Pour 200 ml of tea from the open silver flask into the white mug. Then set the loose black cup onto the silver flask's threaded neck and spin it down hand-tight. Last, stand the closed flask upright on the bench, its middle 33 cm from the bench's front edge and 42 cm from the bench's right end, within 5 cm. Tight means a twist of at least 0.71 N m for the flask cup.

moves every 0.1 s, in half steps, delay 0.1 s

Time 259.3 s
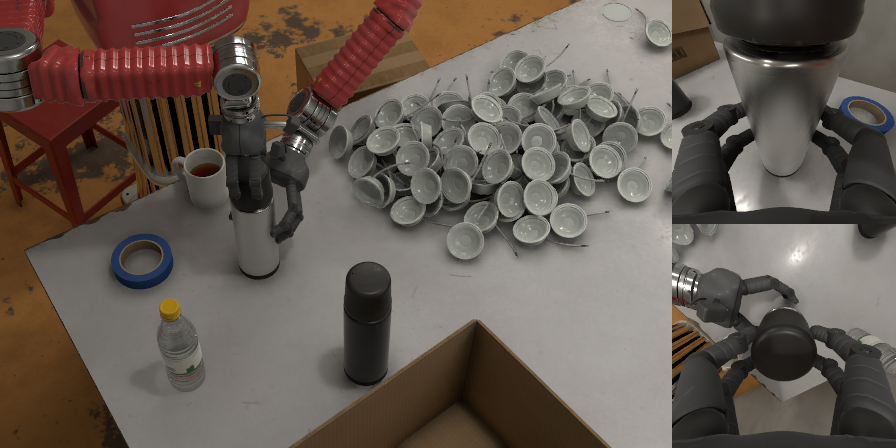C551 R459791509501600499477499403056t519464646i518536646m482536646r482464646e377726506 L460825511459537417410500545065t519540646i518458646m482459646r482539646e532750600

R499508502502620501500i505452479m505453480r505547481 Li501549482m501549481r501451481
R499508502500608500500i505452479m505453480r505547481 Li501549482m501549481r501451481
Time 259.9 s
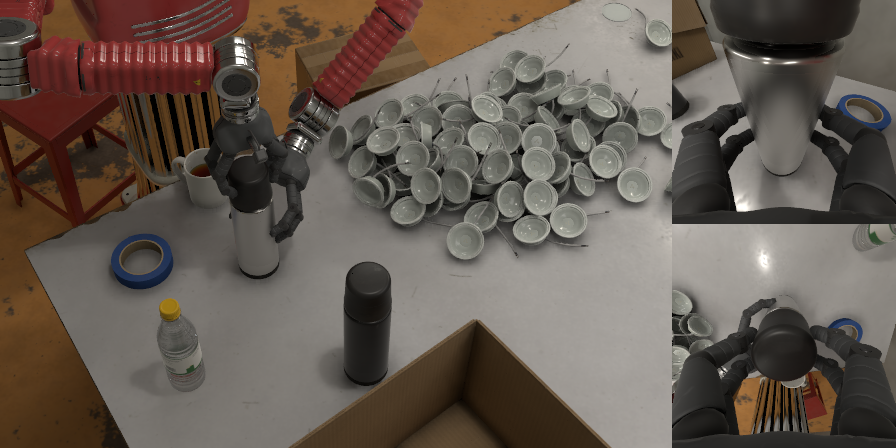C551 R459791509500600500408500461056t518464646i518536646m482536646r482464646e378723507 L460825512456538418412500547065t518539646i518458647m482459646r482537645e533750601

Ri505452479m505452480r505547481 Li501552480m501549481r501455483
Ri505452479m505452480r505547481 Li501552480m501549481r501455483
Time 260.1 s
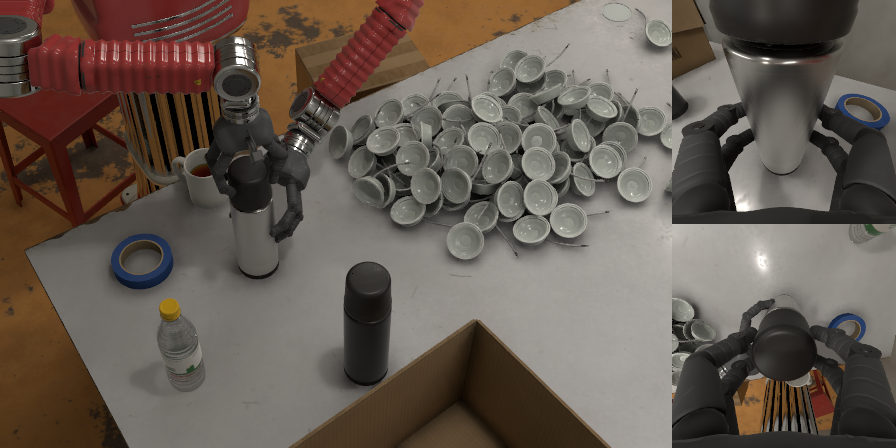C551 R459791509500600500407500463056t518464646i518536646m482536646r482464646e378723507 L460825512456538419412500548065t518539646i518458647m482459646r482537645e533750601

R501508502t499521495i503469491m503469492r503530492 Li501552480m501549481r501455483
Rt500504500i501494500m501494500r501506500 Li501552480m501549481r501455483
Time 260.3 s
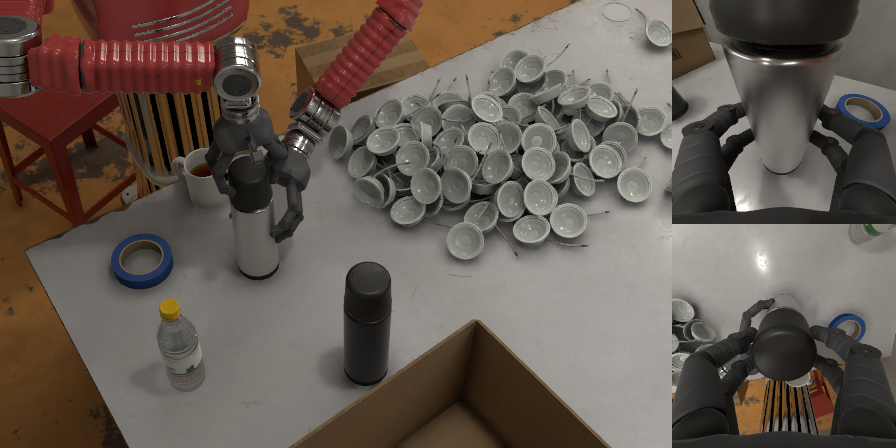C551 R459791509500600499407500463056t518464646i518536646m482536646r482464646e378723507 L460825511456538418412501548065t518539646i518458647m482459646r482537645e533750601

Rt500499500i500500501m500500501r500500501 Li501552480m501549481r501455483
Ri500500501m500499500r500499500 Li501552480m501549481r501455483
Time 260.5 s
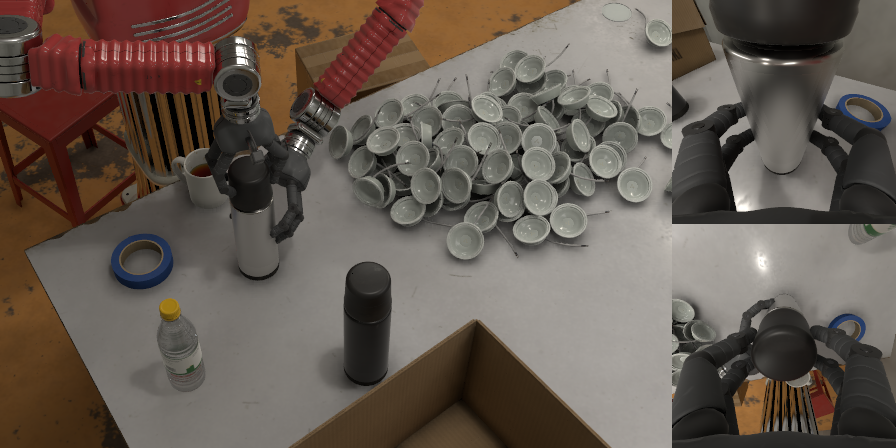C551 R459791509500600499407500463058t518463646i518537646m482538646r482464646e378723507 L460825511456538418412501547065t518539646i518458647m482459646r482537645e533750601

Rm500499500 Lt500466490i501551480m501549481r501455483
Rt500501500i500499500m500500499r500500499 Li501551480m501549482r501455483
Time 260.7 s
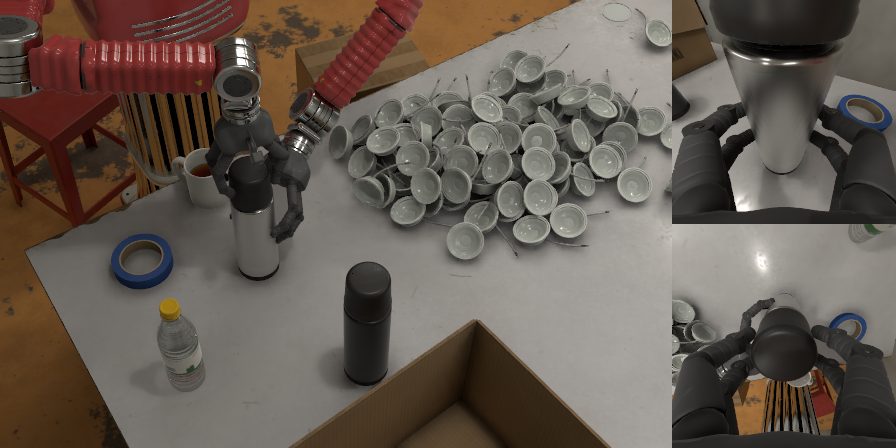C551 R459792509500600500407500464062t518461646i518539647m482538647r482462647e378723507 L460825511457537418411500546065t519539646i518458647m482460646r482537645e532750601

Rt500497500i500502500m500503500r500497500 Li501551480m501548482r501455483
Rt500493500i500507499m500508500r500492500 Li501551480m501548482r501455483
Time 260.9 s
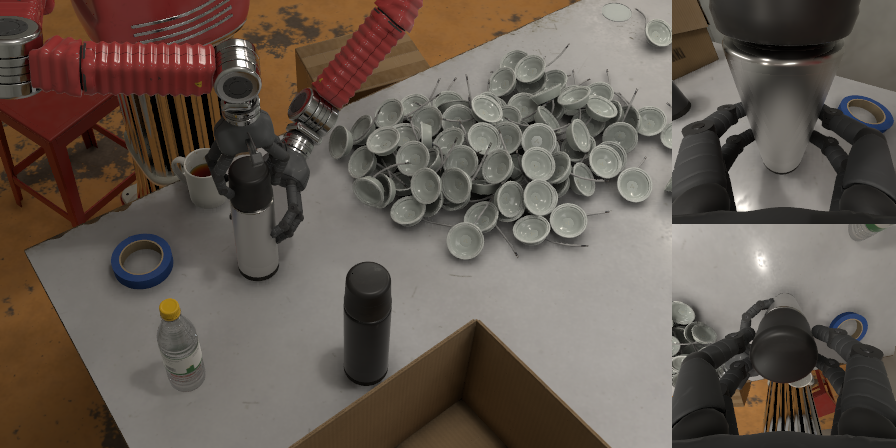C551 R459792509500600500406500465062t518461646i518539647m482539646r482462646e378723507 L460825511458537417411500545065t519539646i518458647m482460646r482537645e532750600

R499500502t500488500i500512499m500511500r500487500 Li501551480m501548482r501455483
Rm500510500 Li501551480m501548482r501455483
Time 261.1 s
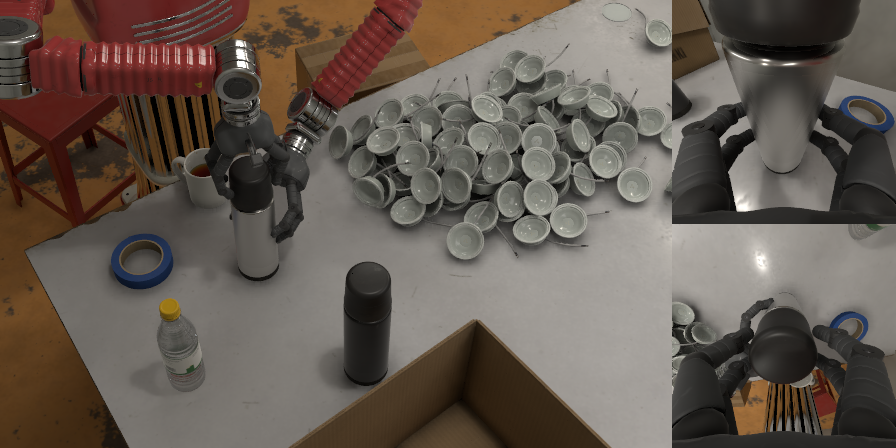C551 R459792509500600500406500466071t518456646i518543647m482543647r482457646e378723507 L460825511458537417411500545065t519539646i518458647m482460646r482537645e532749600

Rt500495500i500506500m500505500r500494500 Li501551480m501548482r501455483
Rm500502500r500499500 Li502551480m502548482r502455483
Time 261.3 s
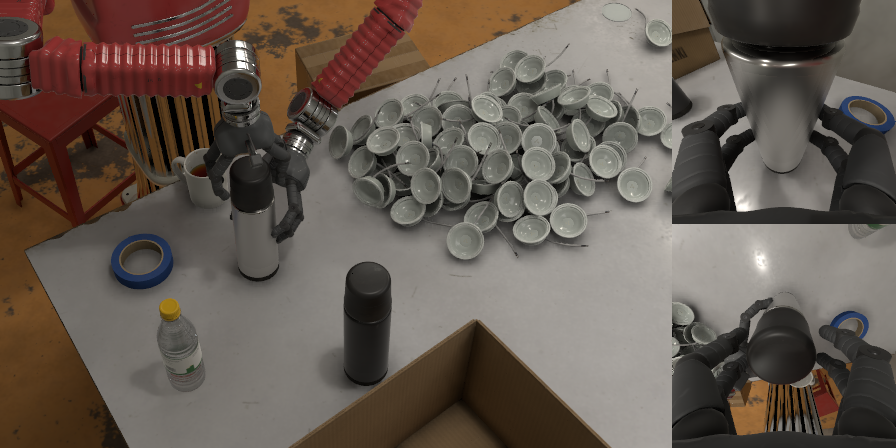C551 R459792509500600500406500466085t518449646i518550646m482549647r482450646e378723507 L460825511459537417411500545065t519539646i518458647m482460646r482537645e532749600

Rt500501500 Li502551480m502548482r502455483
Li502551480m502548482r502455483
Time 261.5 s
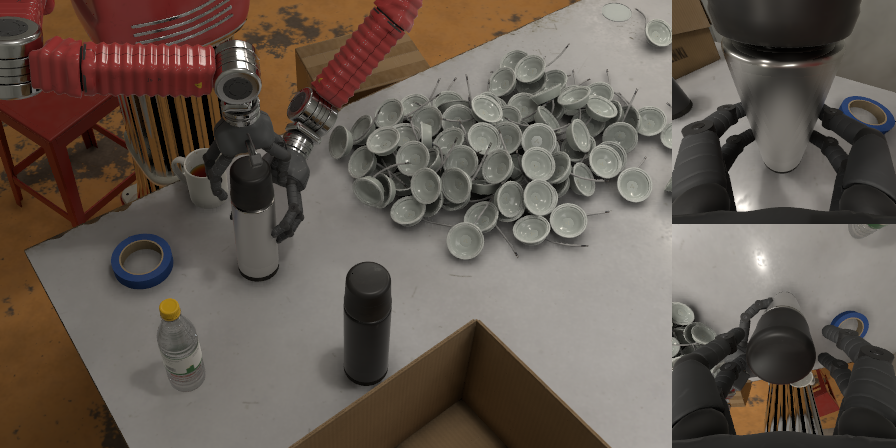C551 R459792509500600500406500466086t518449646i518551646m482550647r482449646e378723507 L460825511459537417410500545065t519539646i518458647m482460646r482537645e532749600

R501492502 Li502551480m502548482r502455483
R501480502 Li502551480m502548482r502455483
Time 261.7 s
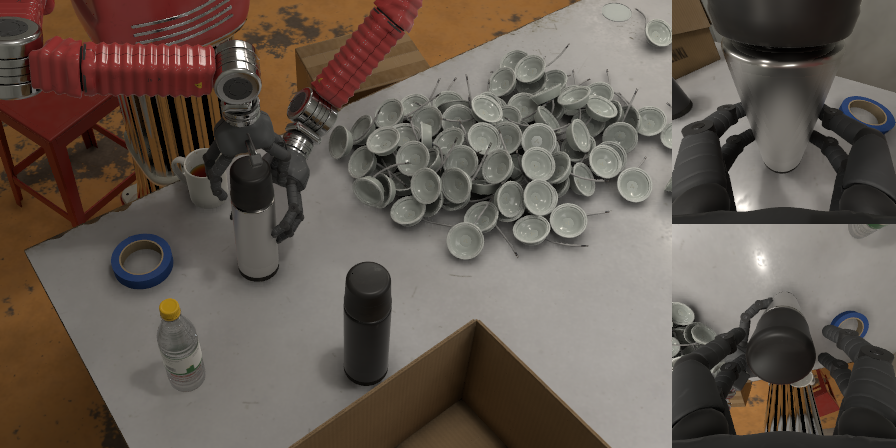C551 R459792509500600500406500466085t518450646i518551646m482550647r482449646e378723507 L460825511459537417410500545065t519539646i518458647m482460646r482537645e532749600

R501460502 Li502551480m502548482r502455483
R498432501 Li502551480m502548482r502455483
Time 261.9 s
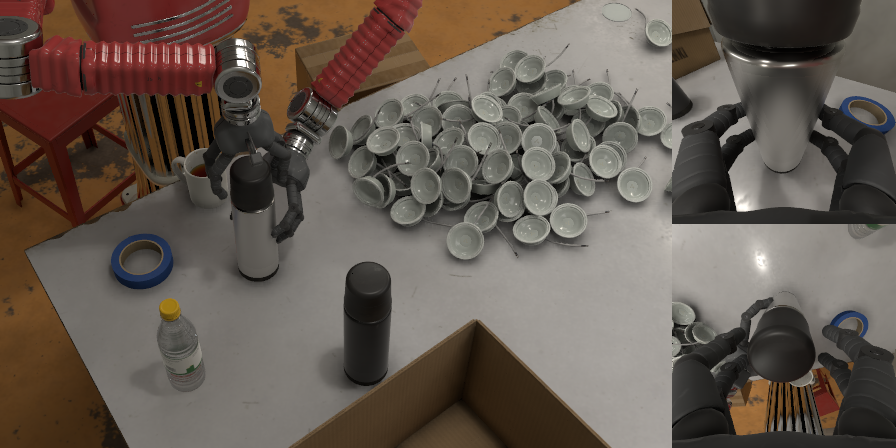C551 R459790509500600500406500466085t518450646i518551646m482550647r482449646e378722507 L460825511459537417410500545065t519539646i518458647m482460646r482537645e532749600

R494410500 Li502551480m502548482r502455483
R487396497 Li502551480m502548482r502455483
